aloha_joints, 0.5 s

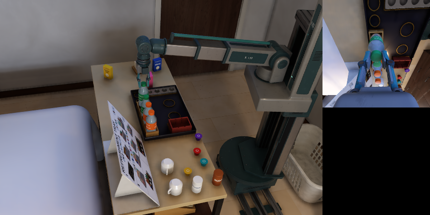R joints -13 100 135 140 0 -100 -91, 755 161 196, 0 0 -100, -97 -24 0, 29. Torso joints 602. Base. Camera 703 1532 1225, -3 -75 -66, -100 0 4
[-0.224, 1.751, 0.135, 0.140, 0.002, -1.752, -1.590, 0.30, 0.602, 0.000, 0.000, 0.000]

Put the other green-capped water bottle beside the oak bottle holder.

[-0.224, 1.703, 0.133, 0.137, 0.002, -1.705, -1.590, 0.24, 0.602, 0.000, 0.000, 0.000]
